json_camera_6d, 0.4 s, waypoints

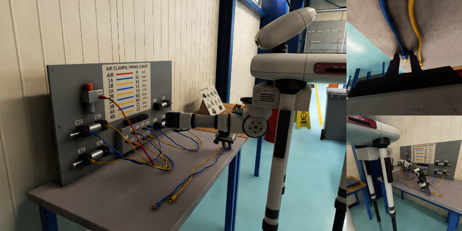R 344 201 1534, 27 74 61, -83 -14 54, 26. Base. Camera 1443, 1 -97 -24
{"arm": {"position": [0.344, 0.201, 1.534], "rotation": [-0.490, 0.653, -0.578, -0.828, -0.142, 0.542], "gripper": 0.026}, "base": [0.000, 0.000, 0.000]}

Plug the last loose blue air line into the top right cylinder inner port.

{"arm": {"position": [0.344, 0.199, 1.533], "rotation": [-0.490, 0.653, -0.578, -0.828, -0.142, 0.542], "gripper": 0.000}, "base": [0.000, 0.000, 0.000]}
